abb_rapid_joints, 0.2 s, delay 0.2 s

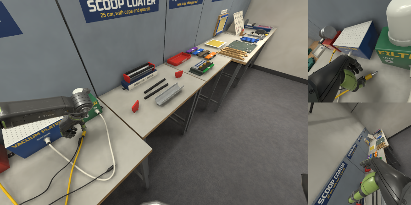R joints 111 52 -55 116 -128 92 -42, 499 -209 1430, 80 56 -19, 57 -82 -3, 96, tips 15 -12 123, 21 106 124, 4 106 125, -13 107 122, -28 104 102. L joints 93 42 -114 95 -113 95 -34, 496 314 882, 5 -4 -100, -1 -100 3, 25, tips 14 -27 125, 21 -67 125, 4 -67 126, -12 -67 122, -28 -69 109. Torso joints 428. Base. Camera 105 -11 1401, 71 -9 -69, -13 -99 0
T_ROB_R: MoveAbsJ [111.0,51.5,-55.1,115.5,-128.2,91.9,-42.2], vmax, fine, tool0;
T_ROB_R: g_MoveTo 96.0;
T_ROB_R: Set_thumb [14.9,-12.0,123.1];
T_ROB_R: Set_index [21.1,105.6,124.2];
T_ROB_R: Set_middle [3.9,106.3,125.3];
T_ROB_R: Set_ring [-12.5,106.7,121.6];
T_ROB_R: Set_little [-28.2,104.4,102.2];
T_ROB_L: MoveAbsJ [93.0,42.5,-114.1,95.5,-112.8,94.8,-33.5], vmax, fine, tool0;
T_ROB_L: g_MoveTo 25.3;
T_ROB_L: Set_thumb [14.5,-26.6,124.5];
T_ROB_L: Set_index [21.2,-66.9,125.0];
T_ROB_L: Set_middle [3.8,-67.1,125.7];
T_ROB_L: Set_ring [-12.3,-67.4,121.8];
T_ROB_L: Set_little [-27.9,-69.2,109.5];
Set_torso [428.3];
Set_base [0.0,0.0,0.0];

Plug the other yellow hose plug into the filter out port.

T_ROB_R: MoveAbsJ [110.9,51.5,-55.1,115.5,-128.2,91.9,-42.2], vmax, fine, tool0;
T_ROB_L: MoveAbsJ [92.0,40.9,-114.1,92.5,-113.0,93.9,-34.1], vmax, fine, tool0;
T_ROB_L: g_MoveTo 25.5;
T_ROB_L: Set_thumb [14.5,-26.5,124.5];
T_ROB_L: Set_index [21.0,-66.6,125.0];
T_ROB_L: Set_middle [3.8,-67.2,125.7];
T_ROB_L: Set_ring [-12.3,-67.4,121.7];
T_ROB_L: Set_little [-27.9,-69.4,109.5];
